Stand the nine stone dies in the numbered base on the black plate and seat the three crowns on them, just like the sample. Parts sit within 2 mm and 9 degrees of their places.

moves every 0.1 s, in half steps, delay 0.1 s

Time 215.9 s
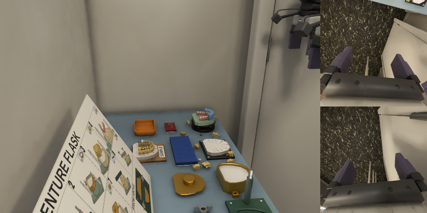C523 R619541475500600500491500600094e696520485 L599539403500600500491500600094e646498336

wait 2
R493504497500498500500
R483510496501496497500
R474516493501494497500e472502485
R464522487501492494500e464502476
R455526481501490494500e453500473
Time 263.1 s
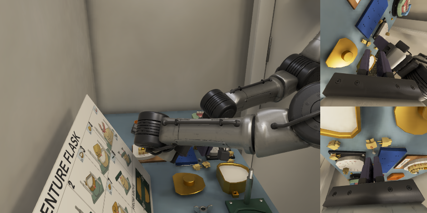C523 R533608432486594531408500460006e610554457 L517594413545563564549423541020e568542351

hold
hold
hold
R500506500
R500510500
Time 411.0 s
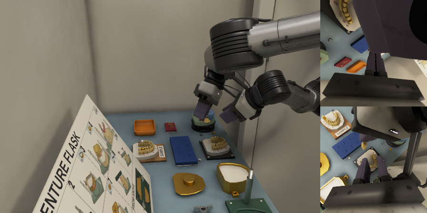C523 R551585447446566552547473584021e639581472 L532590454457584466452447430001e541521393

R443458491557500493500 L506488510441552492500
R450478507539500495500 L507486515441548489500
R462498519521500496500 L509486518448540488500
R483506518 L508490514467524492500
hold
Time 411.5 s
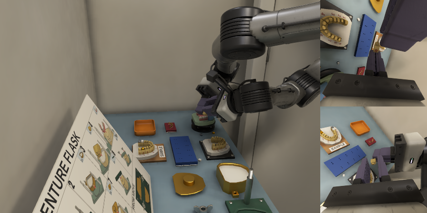C523 R538578448448545573545442568021e621571469 L534587458446567449428432488001e548517410

L499500498
hold
hold
hold
hold
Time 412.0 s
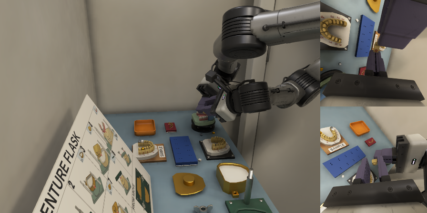C523 R538579448448545572544442568021e621571470 L534587458445566448428432490001e549517411

L501500502
L501500502
hold
hold
hold
R499504503505494497500
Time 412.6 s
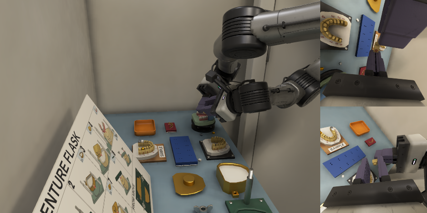C523 R538579448448545572544442568021e621571470 L534587458445566448428432490001e550517411

R500506507508490495500
R497508511
R493508511
R490508514
R488508515
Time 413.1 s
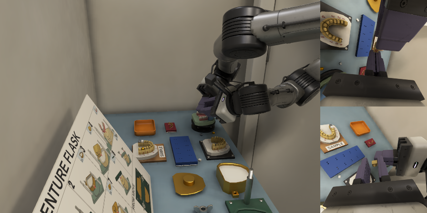C523 R537580450446544572540439568021e621571472 L535587458445566448428432490001e550517411

R490506514
R492504510
R496504505
R498502504502500499487
hold
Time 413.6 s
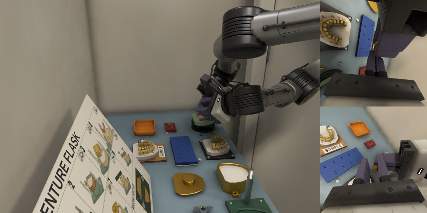C523 R535582453446544572540439568021e621571473 L534587458445566448428432490001e550517411

R500500500
hold
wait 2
L500500500500500500510
L500500500500500500509
hold
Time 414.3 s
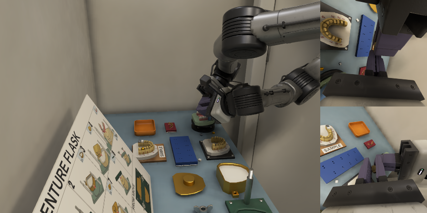C523 R535582453446544572540438568013e621571473 L534587458445566448428432490001e550517411

hold
L497500499502500499500
L482492504513500494500
R499500498497500499500 L462484503526502489512
R503506493487498487500 L437480483540502485500
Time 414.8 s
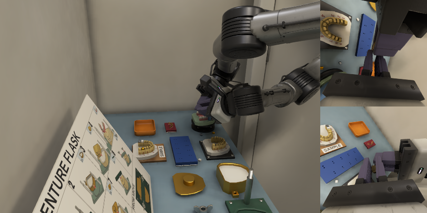C523 R535582453446544572540438568013e621571473 L533587459446568451426433488010e548516410

R510516489473496472500 L416476456548500479500e429460375
R505522490463494464500 L411476440551500475500
R499530498459494457500 L411476437551498475500
R498536508455492455500e489492497 L414478438546498476500
R498538508454490456500 L414478438540498477500
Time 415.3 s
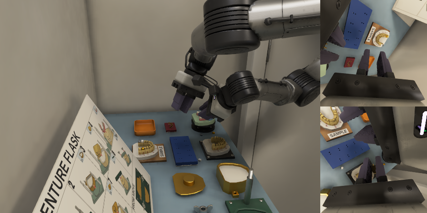C523 R536586451458572556522449583013e621571471 L513581448461591484416458464021e534509379

R498540508453490459500 L417478439533500482500
R500542507453488459500 L420478439525500484500
R504548507452488461500 L433480450515498490500
R507554507454490465500 L450486465508498495500
R514560508469494477500 L475494483
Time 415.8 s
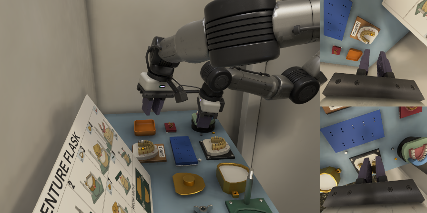C523 R535598453489598515499485599013e617568470 L492575432476597510412483455021e531508354

R519558504486496490500 L493498493
R517538501 L502500499
hold
hold
hold
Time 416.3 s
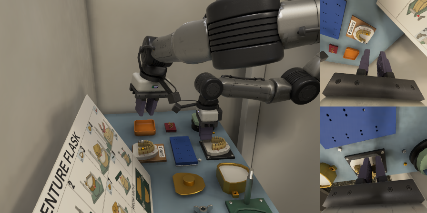C523 R539609454500600500495500600013e619569470 L489574429477597511412484455021e531508352

hold
hold
R500484500 L534508498514484496500
R499464498498500501500 L563514496529466489500e507512446
R497444492491506512500 L573518492539452480500
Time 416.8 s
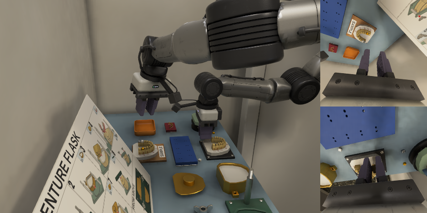C523 R538608455500600501495499600013e618569471 L491574430477596514414487450021e532508350

R492434486482510528500 L566514496547444473500
R487442482473514540500 L558510499548442468500
R483458480468518546500 L554510499548444463500
R482468476461518548500 L551510499545444458500
R481470474460518549500 L549508500542446455500
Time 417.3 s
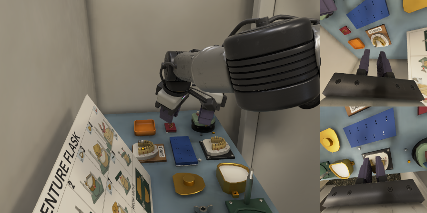C523 R536594451477596486501514599013e625574470 L507577429485590540445526421021e536516333

R481472474458516550500 L546506502542450450500
R481472474459514547500 L543508504542452446500
R481466469460512542500e541518475 L543510504539456442500
R483464468466510536500e530512495 L540512508535460443500
R488476481479506523500e518506506 L530518521526470455500
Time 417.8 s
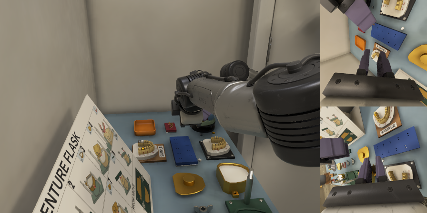C523 R531585443435564459500554584013e638582462 L521580430498571571513570430021e544526321

R496492493e508502505 L520522532518482468500
Re501500502 L510516524508492483500
hold
hold
hold
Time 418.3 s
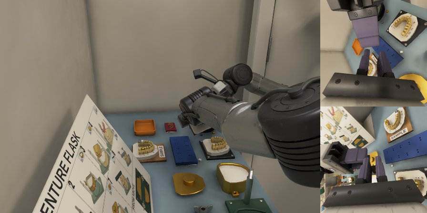C523 R530582441428553455497562579013e641582463 L525584435502560580541572445021e546532322

hold
hold
hold
R497498499
hold
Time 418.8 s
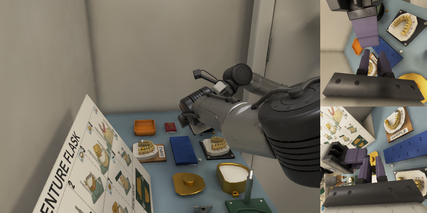C523 R530582441428553455497562579013e641582463 L525584434502560580541572445021e546532322

hold
hold
L503500498500496500487
L504500500497492499500e496488498
L504500500497492499500
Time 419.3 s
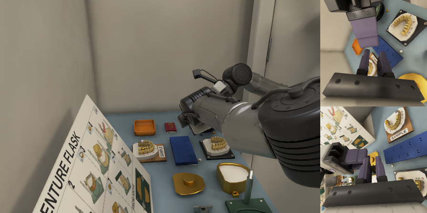C523 R529582441428553455497562579013e640582463 L526584434501560580541572445021e546532322

hold
L500506507
L500512514
L500514519
L499512517
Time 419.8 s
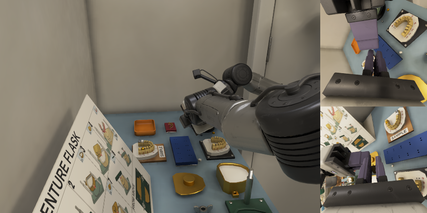C523 R529582441428553455497562579013e640582463 L526585436499561579544572446006e545532324

L500508512
L500506507500500500494
hold
L497500502
hold
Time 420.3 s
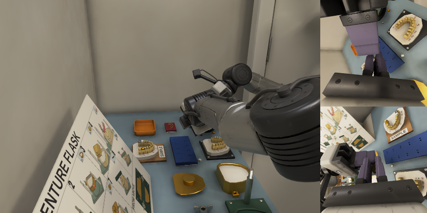C523 R529582441428553456497562579013e640582463 L526587439499561579543572446006e545534326

hold
L501500502
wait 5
R500500500500500500510
R500500500500500500508
hold
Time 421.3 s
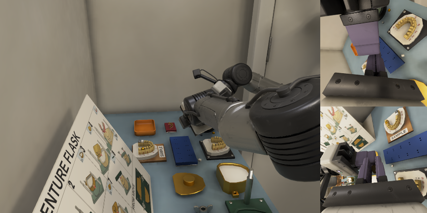C523 R529582441428553456497562579013e640582463 L526587439499561579544572446001e545534326

hold
hold
hold
R503498501
R507496503
R510494505500504504500
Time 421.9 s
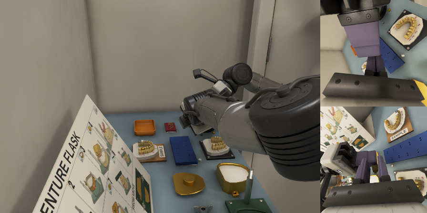C523 R530581441428553455497562579021e641582463 L526587439499561579544572446001e545534327

R514494508499512513500
R518494506500518519500
R519494504499520522500
R517492504499518522500
R516492507499518522500
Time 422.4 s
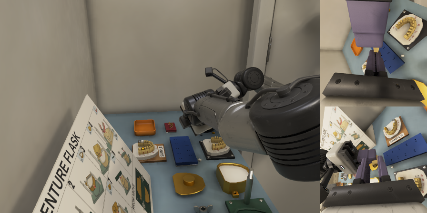C523 R534580442416542465498562579021e649585458 L526587439499561579544572446001e545534327

R513494506501516516500
hold
R500498500499502503500
hold
R500500500
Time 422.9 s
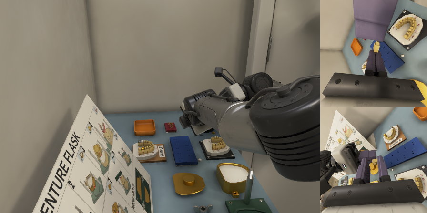C523 R536579443410534473499562579021e656586453 L526587439499561579544572446001e545534327

R499502498499496503500
R496504498497492507500
R491506501497492507500
R487506499
R484506493
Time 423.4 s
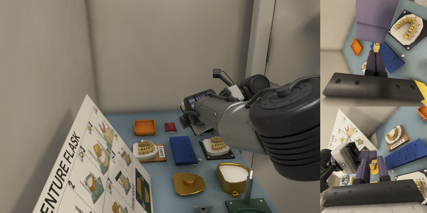C523 R534579443410530468494563578021e656586458 L526587439499561579544572446001e545534327

R480506491
R482504494
R486504497
R492504498 L500500500
R496504498
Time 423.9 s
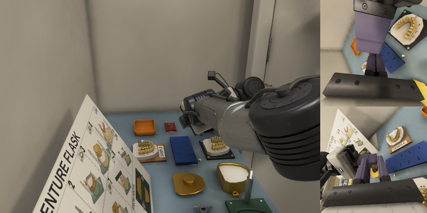C523 R530581442410530468493563578021e652586457 L526587439499561579544572446001e545534327

R497502499500500500487
hold
hold
hold
hold
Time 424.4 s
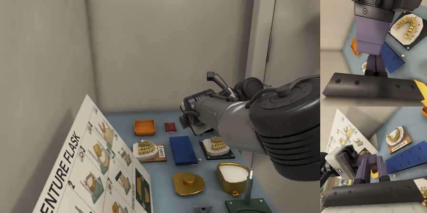C523 R530581442410530468493563578015e651585457 L526587439499561579544572446001e545534327

hold
L500500500500500500510
hold
hold
hold
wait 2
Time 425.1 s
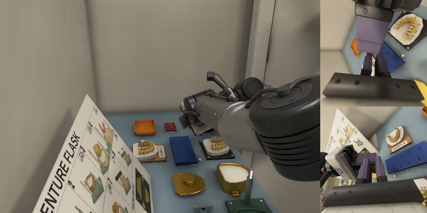C523 R530581442410530468493563578013e651585457 L526587439499561579544572446011e545534327

R502498499 L495500496
R506498501 L484502489
R510502505505498492500 L479506482500500500510
R515510512515496479500 L482508478
R513518518525494465500 L485520483
R507524519534492456500 L486536497
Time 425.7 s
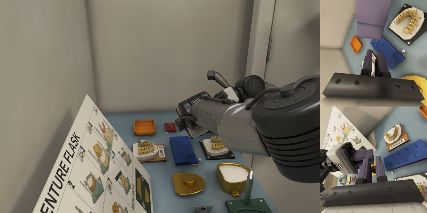C523 R531581442412534468495561579013e651585458 L523588436499561579543572446011e545533325

R503530520535490450500 L490538506
R502532522534488448500
R503532520531484448500 L498504501
R504534518531484448500
R506534517530482446500
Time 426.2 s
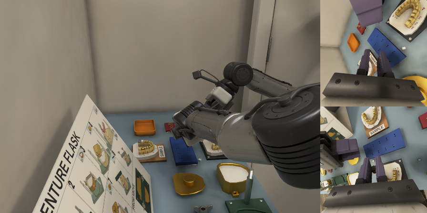C523 R533590448442578479507531595013e637581465 L520594435499561579543572446021e546536327

R507536519527482445500
R509540518525482446500
R512546519523480446500
R517552515517484456500
R521556511509492476500
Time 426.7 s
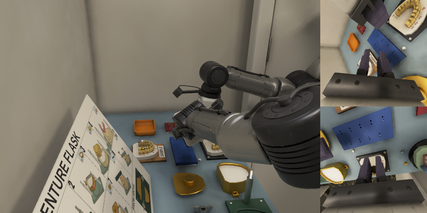C523 R535600453489599496498504600013e620570469 L520594435499561579543572446021e546536327

R521546503
R512524500 L504502500
hold
hold
hold
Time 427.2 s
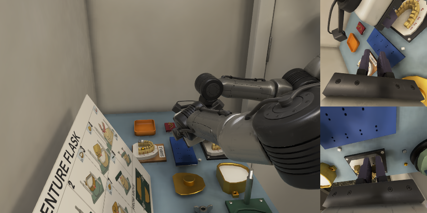C523 R539610454500600500495500600013e619569469 L521594435499561579544572446021e546536327

hold
R500502500502498499500
R497504499
R497506499
R500508500
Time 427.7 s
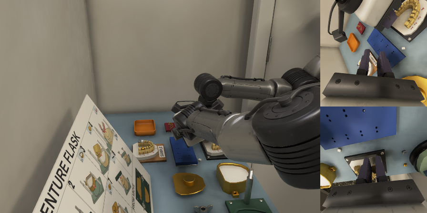C523 R538610454500600500494500600013e618569469 L520594435499561579544572446021e546536327

R500508500 L500500500
hold
R500504500
hold
hold
R500502500
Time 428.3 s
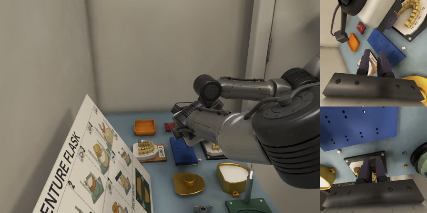C523 R538611454500600500494500600013e618569469 L520594435499561579543572446021e546536327

R500500500
R503498501
R506498501
R507500500
hold
R500502500
R500504500
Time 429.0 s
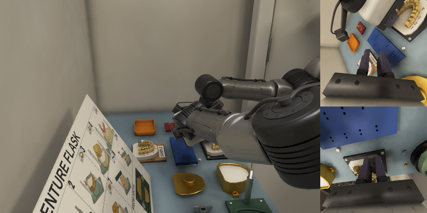C523 R539611454500600500494500600013e619570469 L520594435499561579544572446021e546536327

R500506500
R500510500
R498512501
R498512501
hold
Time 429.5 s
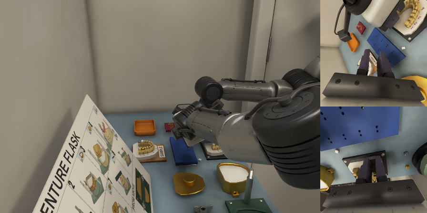C523 R539612454500600500494500600013e619570469 L520594435499561579544572446021e546536327

R500504500
hold
hold
R500500500
hold
hold
hold
R500500500500500500510
R500500500500500500506
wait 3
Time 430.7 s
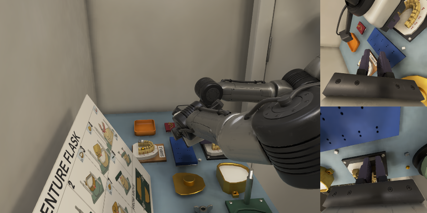C523 R539613454500600500494500600015e619570469 L520594435499561579543572446021e546536327

hold
R500488500 L509502511498504504496
R504458500501502502500 L528510537491510512500
R517434501505506511500 L545516561484520524500
R540432501514512529503 L552516571476534536500
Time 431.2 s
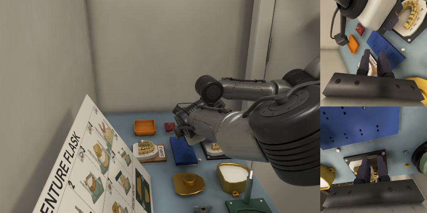C523 R539609454500600500495499600019e620570469 L523595438499563578539572442018e545537330

R566442496519518542500 L553518566468544543500
R584450490519522549500 L549518559464550544500
R590454489517522550500 L543516553463554542500
R592456489514518545500 L539512551463558539500
R591460491512514538500 L537512545463562535500
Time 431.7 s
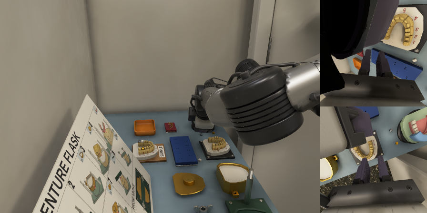C523 R556593453465592517514487598022e643583472 L536600455500582557485556419017e539535352

R575468491506510525500 L535514542464564529500
R554478492503504512500 L535514542465564527500
R526490496501502506500 L533514541464566522500
L532514539464566518500
L532516536464568513500
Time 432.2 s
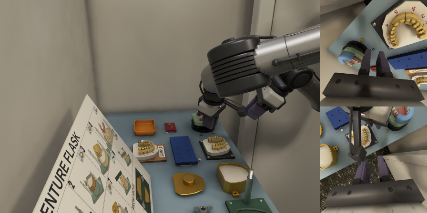C523 R573586451448582525524485596022e661587473 L545603467500596526428518433017e539527380

L529522531466564510500
L522534524474548504500
R500500500 L515538512484530501500
L507524503
hold
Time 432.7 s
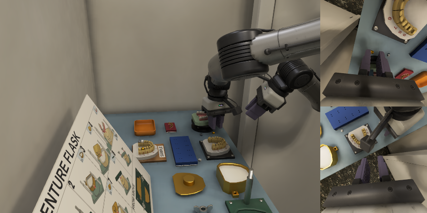C523 R573586451448582525524485596022e661587473 L552611475500600500404500473017e547528401

L498500501
L498500501500500500500
hold
hold
hold
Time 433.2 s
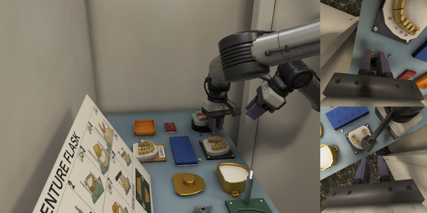C523 R573586451448582525524485596022e661587473 L552611475500600500403500474017e548529402

L500500500
L499500498
hold
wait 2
L501510502
L503520501
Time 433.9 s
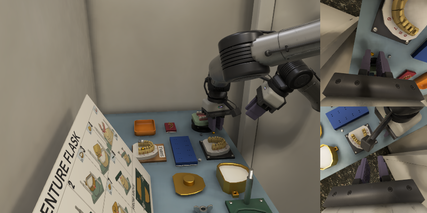C523 R573586451448582525524485596022e661587473 L551612474500600500403500474017e548529402

L503526501
L500522500
L500518500
L500514500
L500510500
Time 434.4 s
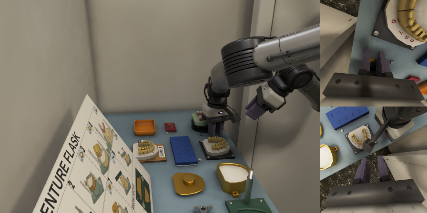C523 R573586451448582525524485596022e661587473 L552617475500600500403500474017e550532403

L500504500502500499489
L500502500e498494501
hold
hold
hold
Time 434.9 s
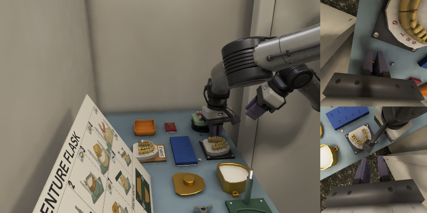C523 R573586451448582525524485596022e661587473 L552618474500600500403501474009e550532403

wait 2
L500496500
L502492499
L505486492500490500500
L510482486498474501500
L515484483498444501500
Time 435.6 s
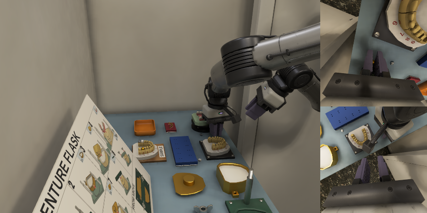C523 R573586451448582525524485596022e661587473 L552617474500600500404500474009e549531402

L521490485500418500500
L520496487500400500500
L516500492500392500500e500510488
L513500499500390500500e503512493
L508500505500390500500e505514497
